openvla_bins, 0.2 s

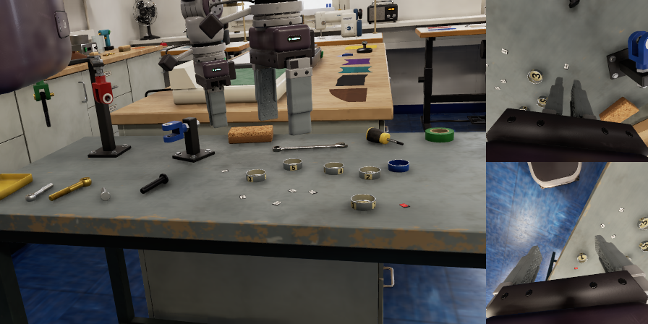R 55 -62 675, 8 95 31, -35 -26 90, 94. L -51 -86 1001, 12 94 32, -30 -27 91, 17. Camera 333, -8 -95 -31

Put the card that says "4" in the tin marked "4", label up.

128 128 128 128 128 128 255 136 159 138 129 131 126 47
